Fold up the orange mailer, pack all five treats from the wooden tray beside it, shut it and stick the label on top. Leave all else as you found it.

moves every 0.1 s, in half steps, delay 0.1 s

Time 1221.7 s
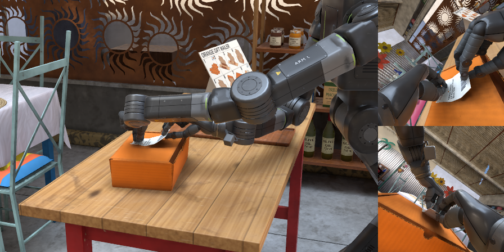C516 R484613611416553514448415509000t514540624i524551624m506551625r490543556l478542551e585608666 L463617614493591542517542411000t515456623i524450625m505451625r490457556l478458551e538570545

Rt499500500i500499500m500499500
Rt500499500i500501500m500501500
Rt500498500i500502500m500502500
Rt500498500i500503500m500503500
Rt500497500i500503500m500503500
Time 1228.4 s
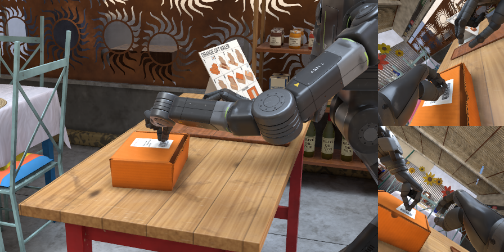C516 R513603626416553514448415509016t515531625i524562625m506562625r490540566l479539560e605611685 L483618610493591541517542411000t515455623i524450625m505451625r490457556l478458551e549576524

hold
L501502502
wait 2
L500478497e496484488
L501454487e495474476
L499438464e502468462
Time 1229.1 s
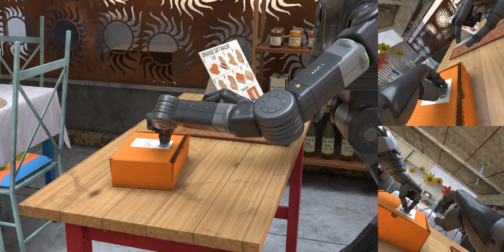C516 R512603626416553514448415509016t515531625i524562625m506562625r490540566l479539560e605611685 L483614609493591541517542411000t515455623i524450625m505451625r490457556l478458551e549574522

L501446440e510474453
L500452418e518476447
L502458407e524478445
L503458402500498500500e530476443
L505462402500496500500e533476444
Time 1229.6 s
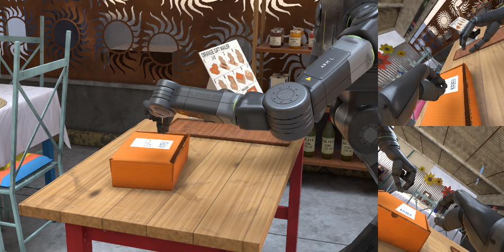C516 R512603626416553514448415509016t515531625i524562625m506562625r490540566l479539560e605612685 L483603589492591541517542411000t515455623i524450625m505451625r490457556l478458551e553568508

L509464400499492498500e539474442
L512468397499490498500e545474443
L515470395499486498500e551472441
L517472391499482498500e558470440
L518472393499480498500e560468444
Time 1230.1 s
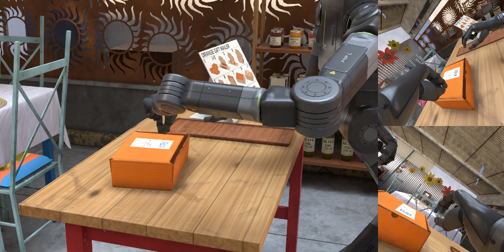C516 R512603626416553514448415509016t515531625i524562625m506562625r490540566l479539560e605612685 L485595563488591540527541413000t515455623i524450625m505451625r490457556l478458551e565561494

L518474393496480498500
L518474393496478498500
L520474391498478497500
L519474390499478498500
L519474390497480500500
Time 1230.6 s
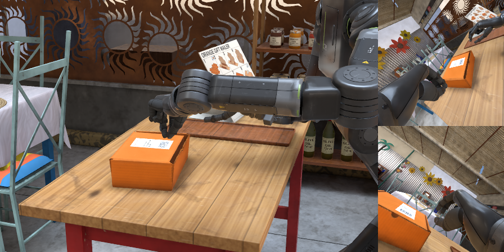C516 R513603626416553514448415509016t515531625i524562625m506562625r490540566l479539560e605611685 L490589535483592535543539419000t515455623i524450625m505451625r490457556l478458551e580552482

L518474393496478498500
L520474391498478497500
L519474390498478497500
L517474391497480500500
L517474394496478498500
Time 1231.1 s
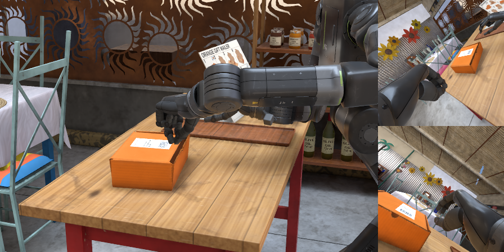C516 R513603626416553514448415509016t515531625i524562625m506562625r490540566l479539560e606611685 L494583507478593530558537427000t515455623i524450625m505451625r490457556l478458551e592543477

L518474393496478498500
L518476393498478497500
L517474391497478500500
L517474391497478500500
L518476398496480498500
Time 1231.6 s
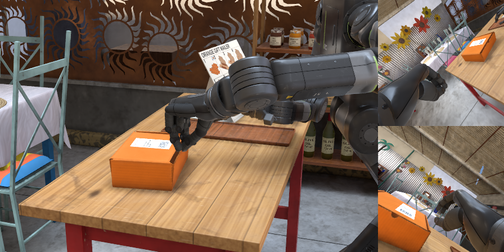C516 R513603626416553514448415509016t515531625i524562625m506562625r490540566l479539560e606611685 L498577480474594523571535439000t515455623i524450625m505451625r490457556l478458551e599536475

L510484436499488498500
L502492476
hold
hold
hold
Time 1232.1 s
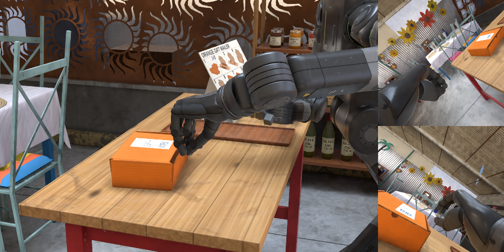C516 R513603626416553514448415509016t515531625i524562625m506562625r490540566l479539560e606611685 L500575471473594521574534443000t515455623i524450625m505451625r490457556l478458551e599536475

hold
hold
L496500505
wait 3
Ri500501500
Rt500495501i500507502m500503501r500500501
Rt499482502i500521503m500514502r499498514l500499504
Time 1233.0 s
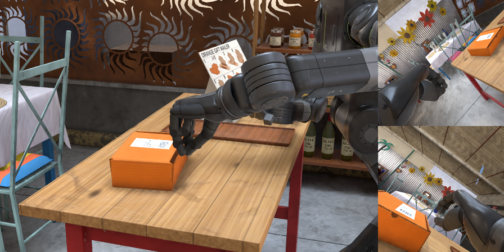C516 R513603626416553514448415509016t515531625i524563625m506562625r490540566l479539560e606611685 L499575471473594521574534443000t515455623i524450625m505451625r490457556l478458551e598536475

Rt500468501i499532501m500526503r498510539l500501526
Rt500464498i497532498m498537500r496544553l497524546
Rt501473496i497521497m498527499r498561540l492559539
Ri498512497m498518497r499550516l490563515
Rr501525501l496540495
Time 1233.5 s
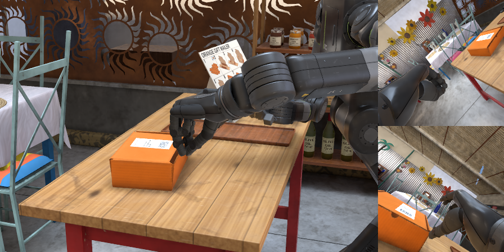C516 R513603626416553514448415509096t515491624i521603625m504601627r487588624l474579611e606611685 L499575471473594521574534443000t515455623i524450625m505451625r490457556l478458551e598536475

Rr500512498l501512495
R496496508500498500500t500507501i500497501m500498499r500502498l502496502
R487480539497486500500t499513501i500491501m500492499r500493499l501490504
R472460574492472499500t499516501i500487501m500488500r500490499l500490504
R465444597489462498500t500513500i500488500m500487500r500489500l500491503
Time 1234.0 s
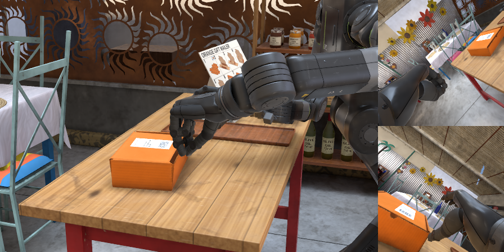C516 R511600630416553509447415507087t515498624i521599626m504600625r488598622l473594607e605608696 L499576471473594522574534443000t515455623i524450625m505451625r490457556l478458551e598536475

R464440600488460501500t500513500i500489500m500487501r500488500l500491501e480412656
R465440597490460500500t500513500i500488500m500488500r500488500e486394651
R465442595490460500500t500507500i500489500m500488500r500488500l500496500
R463442596490460500500t500504500i500496500m500495500r500495500l500496500
R465444595490460500500t500502500i500496500m500495500r500495500
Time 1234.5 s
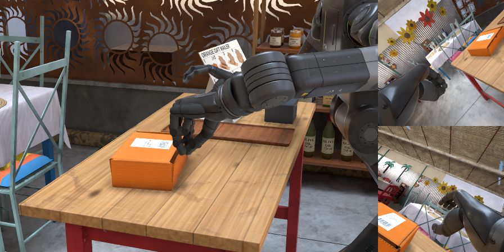C516 R503586652419553475446416496051t515515624i521580626m504581625r488580622l473583609e603583731 L499575471473594521574534443000t515455623i524450625m505451625r490457556l478458551e598536475

R466448586490464500500t500503500m500499500r500498500
R470452574490468500500t501514498i500492499m500496499
R469456572492468499500t500502500i500498500m500499500
R467458581493470493500t500497500m500499500
R470460588493472490500
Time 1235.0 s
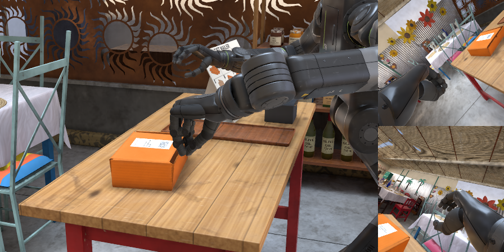C516 R495574671431550448449415486039t515522624i521575625m504577625r488578622l473580609e609580734 L499575471473594521574534443000t515455623i524450625m505451625r490457556l478458551e598536475

R472456584493476488500
R476458576495482484500
R482462570499488478500
R486468562503494473500
R490472557506500468500
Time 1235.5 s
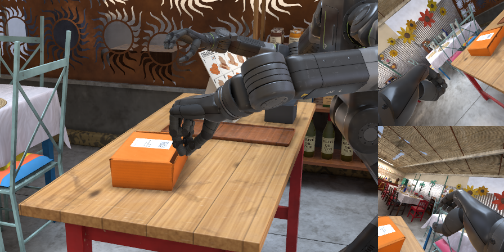C516 R490565690448557436440423480045t515517624i521576626m504577625r488578622l473580609e602573737 L499575471473594521574534443000t515455623i524450625m505451625r490457556l478458551e598536475

R492474553509506464500
R493476552509508461500
R495478551509510461500
R493478552511510460500
R493480552511510460500
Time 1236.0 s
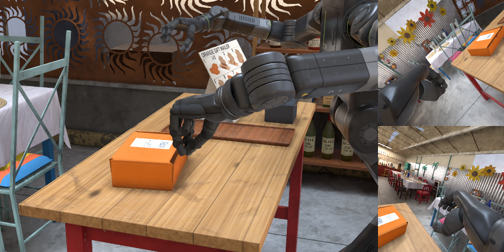C516 R488559702466575443418447480045t515517624i521576626m504577625r488578622l473580609e598553745 L499575471473594521574534443000t515455623i524450625m505451625r490457556l478458551e598536475

R493480552511510460500
R496482552510510463500
R501484556511510465500
R507488561513512463500
R517494567513514463500
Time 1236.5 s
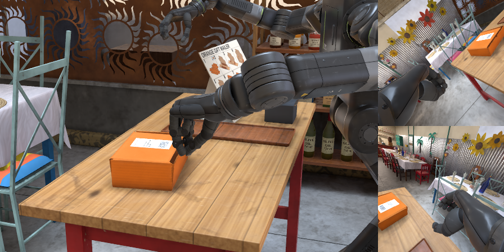C516 R489556716488587452404478484045t515517624i521576626m504577625r488578622l473580609e589547744 L499575471473594521574534443000t515455623i524450625m505451625r490457556l478458551e598536475

R524500574513516466500
R533504582514516468500
R541508587515518469500
R547512592518518470500
R551516597518520470500
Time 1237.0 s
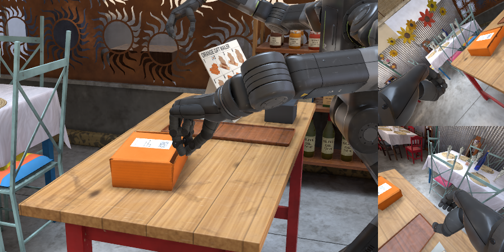C516 R497557736508592462400508498045t515517624i521576626m504577625r488578622l473580609e587541744 L499575471473594521574534443000t515455623i524450625m505451625r490457556l478458551e598536475

R553518600518520470500
R555520599518520470500e504476505
R553520597518520470500e502474503
R552518598516520471500
R553518600516520471500
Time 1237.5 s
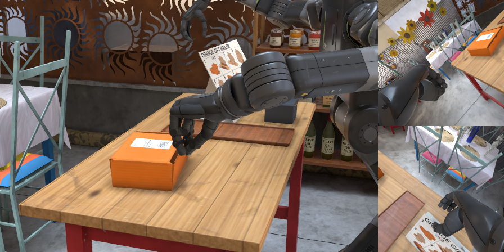C516 R511562760527592472407532517045t515517624i521576626m504577625r488578622l473580609e588536745 L499575471473594521574534443000t515455623i524450625m505451625r490457556l478458551e598536475

R552518598518520470500
R552520598518520470500
R543516583516516474500
R525510548
R507502517505502494500
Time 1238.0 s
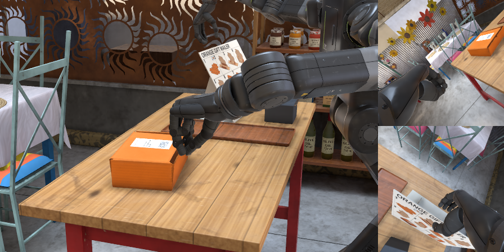C516 R524566783544587477421549536045t515517624i521576626m504577625r488578622l473580609e581532742 L499575472473594521574534443000t515455623i524450625m505451625r490457556l478458551e598536475

hold
hold
hold
hold
R500500500
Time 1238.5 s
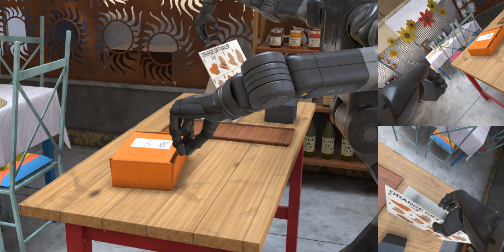C516 R524566784545587479422550537045t515517624i521576626m504577625r488578622l473580609e581532742 L499575472473594521574534443000t515455623i524450625m505451625r490457556l478458551e598536475

R499500498
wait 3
R514512512
R526526523
R535534531
R534534530
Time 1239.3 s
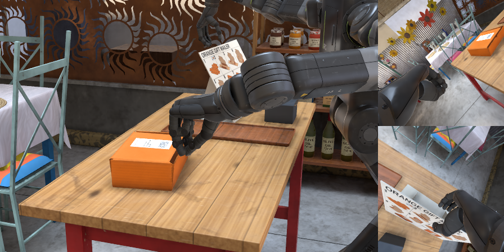C516 R528571787545587479422550537045t515517624i521576626m504577625r488578622l473580609e584534743 L499575471473594521574534443000t515455623i524450625m505451625r490457556l478458551e598536475

R530534525
R525532514
R520528503
R515526497
R510516497
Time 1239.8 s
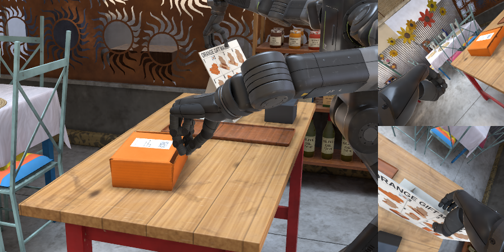C516 R534579790545587479422550537045t515517624i521576626m504577625r488578622l473580609e590537746 L499575472473594521574534443000t515455623i524450625m505451625r490457556l478458551e598536475

hold
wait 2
Rt500502500i500497500m500497500r500497500l500497500
Rt500505500i500495500m500495500r500495500l500495500
Ri500495500r500495500l500495500
Ri500494500m500495500r500495500l500495500
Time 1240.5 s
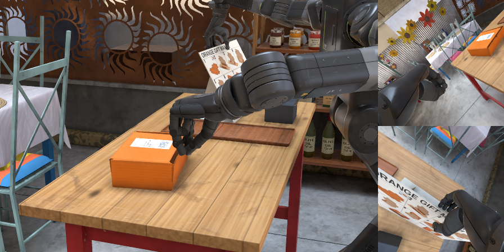C516 R534579790545587479422550537038t515520624i521572626m504574625r488574622l473576609e591537746 L499575472473594521574534443000t515455623i524450625m505451625r490457556l478458551e598536475

Rt500503500i500494500m500495500r500495500l500495500
Rt500503500i500494500m500495500r500495500l500495500
Rt500503500i500494500m500495500r500495500l500495500
Rt500503500i500494500m500495500r500495500l500495500
Rt500504500i500494500m500495500r500495500l500495500
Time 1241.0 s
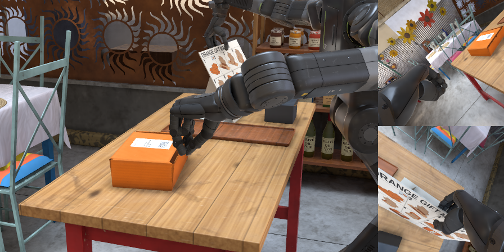C516 R534579790545587479422550537026t515524624i521563626m504566625r488566622l472568609e591537746 L499575472473594521574534443000t515455623i524450625m505451625r490457556l478458551e598536475

Ri500494500m500495500r500495500l500495500
Rt500504500i500494500m500495500r500495500l500495500
Rt500504500i500494499m500495500r500495500l500495500
Rt500504500i500493499m500495500r500495500l500495500
Rt499504500i500499499m500495500r500495500l500495500
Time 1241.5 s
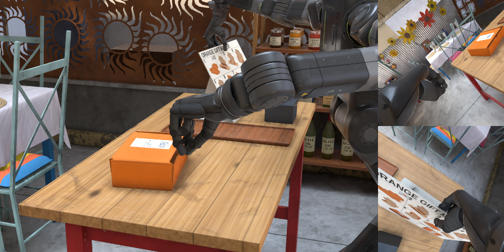C516 R534579790545587479422550537012t516530624i521555626m504558625r488559622l472560609e591537746 L499575472473594521574534443000t515455623i524450625m505451625r490457556l478458551e598536475

Rt499504500m500495500r500495500l500495500
Rt500505500i500501500m500495500r500495500l500495500
R502498499t500505500i500501500m500499500
Rt500505500
Rt500505500
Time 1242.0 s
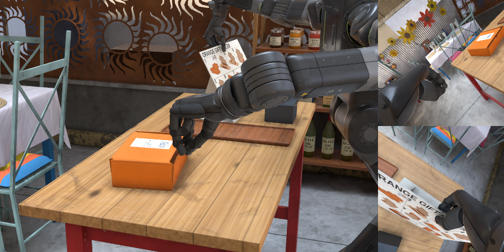C516 R534579790545587479422550537003t515536624i521555625m504553626r487552622l472553609e591537746 L499575472473594521574534443000t515455623i524450625m505451625r490457556l478458551e598536475

Rt500505498i500498499m500497499r500498499l500498500
Rt502517493i500491497m501494497r500496498
Rt504528487i499485494m501491496r501494497l501497499
Rt504530484i499485493m501490495
Rt504530485
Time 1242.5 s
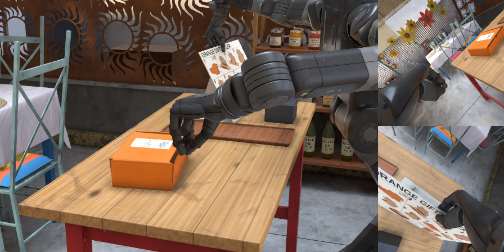C516 R534580790545587479422550537000t515540624i520552624m504552625r487552622l472551609e592537746 L499575472473594521574534443000t515455623i524450625m505451625r490457556l478458551e598536475

R499496498
R499484498i499485493
R499472498
R498458494
R497448490
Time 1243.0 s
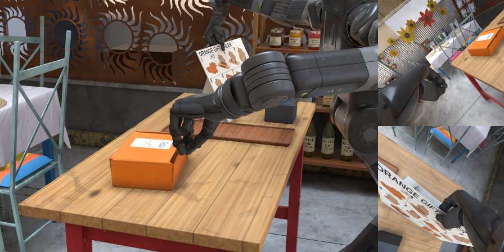C516 R534577790545587479421550537000t515540623i518553624m504552625r488551621l473550609e591536746 L499575472473594521574534443000t515455623i524450625m505451625r490457556l478458551e598536475

R498440484
R499438481r500499500
R498438480
R496442481
R498460487t503529485i501483492
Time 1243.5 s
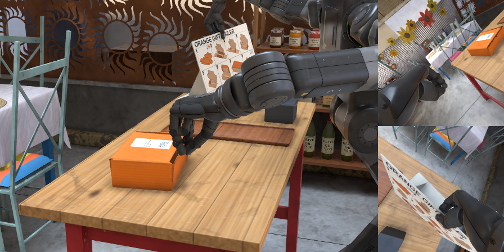C516 R533563786544587479421549537000t516540623i518553624m504551625r488549621l473550609e590532746 L499575472473594521574534443000t515455623i524450625m505451625r490457556l478458551e598536475

hold
hold
R500498500500498500500t500530485i495487494
Rt500531484r501496498
hold
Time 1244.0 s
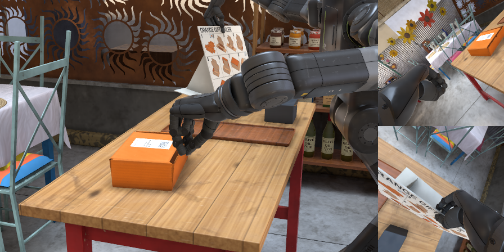C516 R533559785545587479421549537000t518539624i525551624m504551625r487551622l473550609e589532745 L499575472473594521574534443000t515455623i524450625m505451625r490457556l478458551e598536475

R494494482
R484486450502498499500i496485493r500499500
R475480424e515504504
R474476413502496499500e510500503
R474476413500496497500
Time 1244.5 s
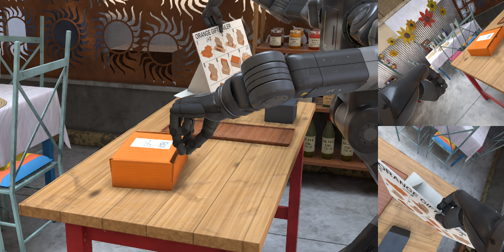C516 R530557775545587481421549536000t517539624i525552624m504551625r488550622l473550609e592533746 L499575472473594521574534443000t515455623i524450625m505451625r490457556l478458551e598536475

R473478411502496499500t500530485r501497499
R473480411502498499500
R474482410502498499500
R479484409500496497500t499530485i495484492r500498499
R481488403e484496495
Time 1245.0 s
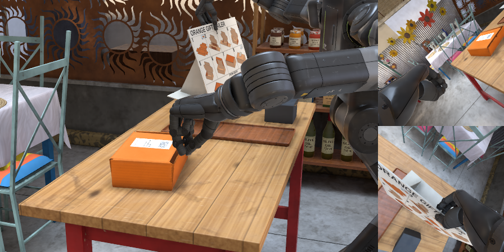C516 R523553754546587484420549535000t517539624i525552624m504551625r488550622l473550609e588534745 L499575472473594521574534443000t515455623i524450625m505451625r490457556l478458551e598536475

R484490400502498499500e486490495
R486492399502498499500e484484495
R489492397r500497499e480484492
R492494397499496498500e477478492
R495494398e479476491 Le502498499
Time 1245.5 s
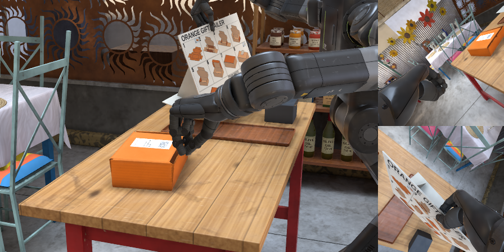C516 R520551728548587487420549534000t515540623i517552624m504551625r488548621l473550609e584530744 L499575471473594521574534443000t515455623i524450625m505451625r490457556l478458551e598536475

R501494400500496500500e479472488
R510496401502496499500e479472488
R517494404e479474488
R525496405499496498500e483478490
R533496406e482478489
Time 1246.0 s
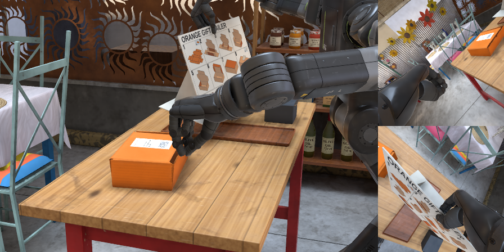C516 R521551703548587489419549532000t515540623i517553624m504551625r488547621l473550609e579524741 L499575471473594521574534443000t515455623i524450625m505451625r490457556l478458551e598536475

R539498407499496498500e485472489
R546496407e483470487
R551496411500496500500i503482492m500493497r501497499e478476484
R552496412e475480483
R549498410499496498500e470466475
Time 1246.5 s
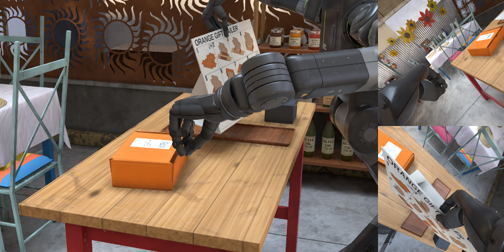C516 R532551680548587491418549529000t515540623i518553625m504551625r488547621l473550609e574518737 L499576471473594521574534443000t515455623i524450625m505451625r490457556l478458551e598536475

R543498409499496498500e462464468
R536498410e451468456
R527500408499498498500e444474450
R518498405499498498500e439470440
R509500404t501529486i501482491m501494497e437470430
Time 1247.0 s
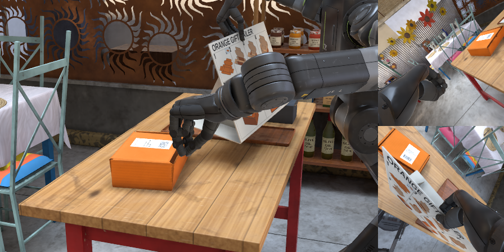C516 R541551657549587492417549527000t515540624i518553625m503550625r488547621l473550609e562510726 L499575471473594521574534443000t515455623i524450625m505451625r490457556l478458551e598536475

R502500404499498498500
R495502402
R489502399t499529485i498484492r500497498
R484502400
R481500400i496487494
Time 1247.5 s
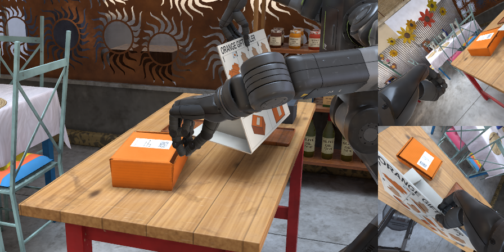C516 R540552632550586493417550526000t517538624i526551624m504550625r488548621l473550609e547505705 L499576471473594521574534443000t515455623i524450625m505451625r490457556l478458551e598536475

R481500400498498501500i493491496r501495497
R481502400e469486399
R481502400t501530486i498485493
R482504404t501529486i498483491
R481506410i498482491r501498499
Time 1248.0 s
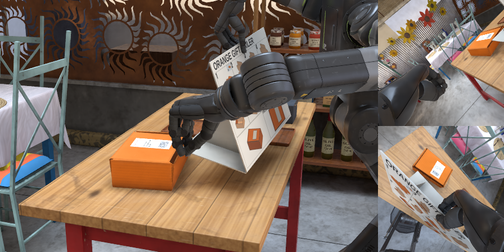C516 R535553607550587493417550525000t515539624i523553625m504550625r488546620l473550609e539503681 L499576471473594521574534443000t515455623i524450625m505451625r490457556l478458551e598535475

R479512416t500530485i496484492
R478514422i496486493
R478520429i500484492
R477522438
R478526442
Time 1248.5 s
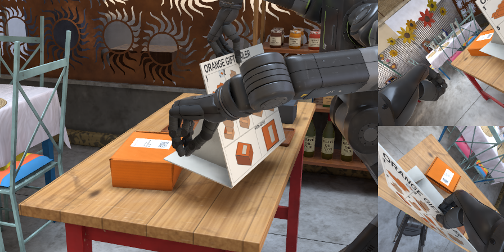C516 R529557586550587493417550525000t515539624i523552624m504551625r488547620l473550609e537506661 L499576471473594521574534443000t515455623i524450625m505451625r490457556l478458551e598535475

R476526446i496485492
R476528446
R476528446i495487493
R481524457i493489495r501495497
hold
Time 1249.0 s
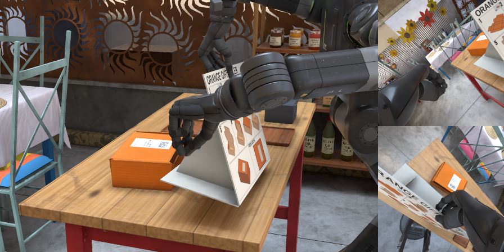C516 R523565572550586493417550525000t515538624i525551624m504551625r488549621l473550609e538512646 L499576471473594521574534443000t515455623i524450625m505451625r490457556l478458551e598535475

R499500498t502530485i496486493
Ri495484492r500497498
hold
hold
hold
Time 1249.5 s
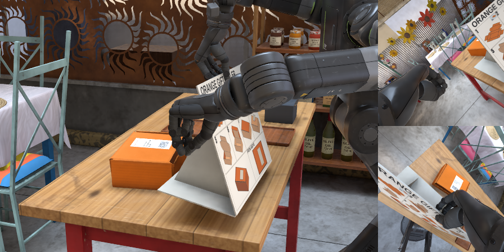C516 R522566570549587493417550525000t515538624i526550624m504551625r488550620l473550609e538512646 L499575471473594521574534443000t515455623i524450625m505451625r490457556l478458551e599535475

R504496502
R505494504
hold
Rt502531485i493484492
hold
